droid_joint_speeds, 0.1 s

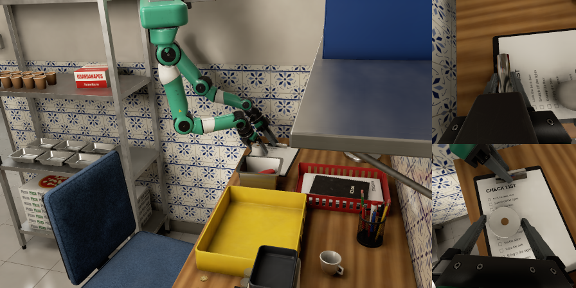R joints 3 0 95 -156 69 -45, 385 -125 40, 46 36 -81, 62 -78 0, 80. L joints -23 31 45 9 -39 -15, 497 -33 22, 51 -32 -80, -54 -84 0, 30. Torso joints 334. Base. Camera -71 -1804 854, 14 90 -41, 98 -17 -5

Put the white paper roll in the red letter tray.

[0.00, 0.00, 0.00, 0.00, 0.00, 0.00, 0.10, 0.00, 0.00, 0.00, 0.00, 0.00, 0.00, 1.00, 0.000, 0.000, 0.000, 0.00]
